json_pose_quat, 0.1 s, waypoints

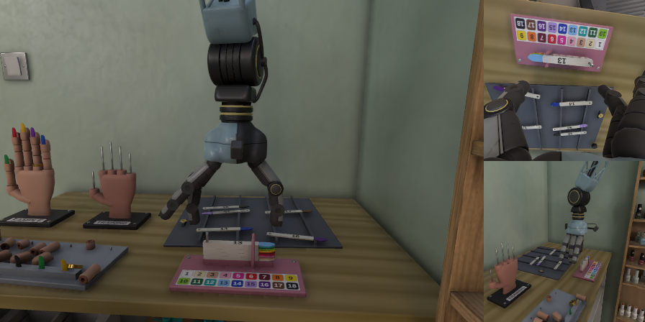R 385 -480 85, 0 1 -100, 20 98 1, 132, tips 0 -79 176, 30 123 158, 0 77 179, -30 124 157. Base. Camera -134 -397 284, 97 -18 -18, -18 -98 0
{"arm": {"position": [0.385, -0.480, 0.085], "rotation": [0.001, -0.100, -0.995, -0.007], "gripper": 0.132, "thumb": [0.000, -0.079, 0.176], "index": [0.030, 0.123, 0.158], "middle": [0.000, 0.077, 0.179], "ring": [-0.030, 0.124, 0.157]}, "base": [0.000, 0.000, 0.000]}

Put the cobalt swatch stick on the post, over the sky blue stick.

{"arm": {"position": [0.449, -0.477, 0.072], "rotation": [0.002, -0.065, -0.998, -0.007], "gripper": 0.134, "thumb": [0.000, -0.080, 0.175], "index": [0.030, 0.125, 0.157], "middle": [0.000, 0.077, 0.178]}, "base": [0.001, 0.000, 0.000]}
